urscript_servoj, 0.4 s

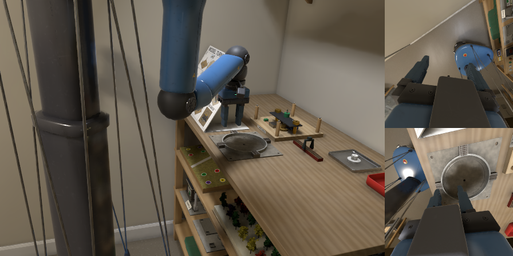R joints 12 -13 122 0 -109 -52, 341 -269 951, 0 0 -100, 65 -76 0, 42. L joints 38 -3 116 0 -114 -38, 337 417 974, 0 0 -100, 0 -100 0, 94. Torso joints 802. Base. Camera -678 -551 1367, 85 36 -39, 40 -92 4
servoj([0.2012, -0.2271, 2.1321, 0.0000, -1.9021, -0.9043]) # right
rq_move(142) # right
servoj([0.6607, -0.0442, 2.0326, -0.0014, -1.9872, -0.6618]) # left
rq_move(0) # left
set_torso([0.802])
set_base([0.000, 0.000, 0.0000])

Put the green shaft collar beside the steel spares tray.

servoj([0.2893, 0.0358, 1.9410, 0.0016, -1.9792, -0.9916]) # right
rq_move(148) # right
servoj([0.6619, -0.0449, 2.0339, -0.0010, -1.9875, -0.6628]) # left
set_base([0.000, 0.000, -0.0001])
